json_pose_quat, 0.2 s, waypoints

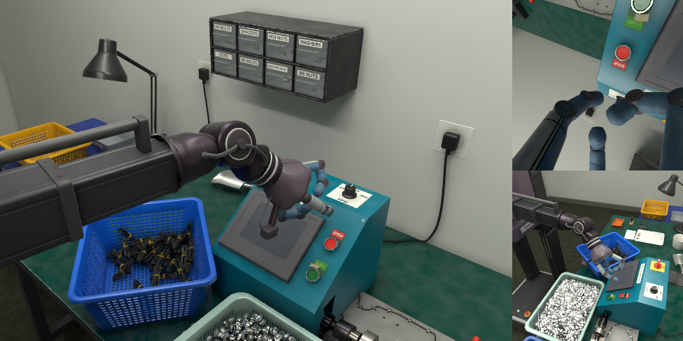R 248 822 296, 36 67 -65, -90 42 -7, 9, tips 0 0 146, 16 10 108, -16 9 109. Camera 573 239 728, -57 67 -48, 76 65 1
{"arm": {"position": [0.248, 0.822, 0.296], "rotation": [0.369, -0.500, 0.758, 0.200], "gripper": 0.009, "thumb": [0.000, 0.000, 0.146], "index": [0.016, 0.010, 0.108], "middle": [-0.016, 0.009, 0.109]}}

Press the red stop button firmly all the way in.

{"arm": {"position": [0.248, 0.822, 0.268], "thumb": [0.000, 0.000, 0.147], "middle": [-0.016, 0.009, 0.108]}}
